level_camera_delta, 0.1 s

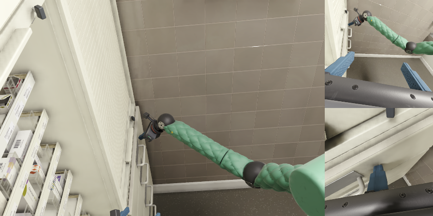R -234 1331 1302, -69 69 22, 30 0 95, 0. L -168 1063 667, 36 39 85, 93 -14 -33, 110. Camera 1409, -6 66 75, 100 9 0

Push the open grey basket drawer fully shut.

R511484501500500501500 L498501499500500500500
